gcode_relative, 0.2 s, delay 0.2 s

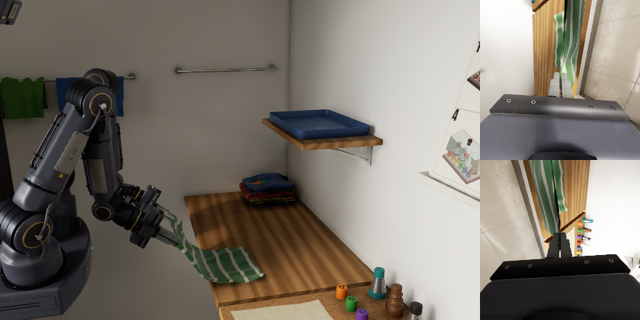R 430 -80 149, 82 -7 -56, 56 0 83, 3. L 430 94 149, 81 -17 -56, -57 0 -82, 3. Base. Camera 356 -1278 729, 21 94 -27, 98 -22 -1

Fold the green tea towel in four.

T1 G91 G1 X-0.3 Y0.1 Z0.3 A0.0 B0.0 C0.0 S0.0
T2 G91 G1 X-0.3 Y0.0 Z0.1 A0.0 B0.0 C0.0 S0.0
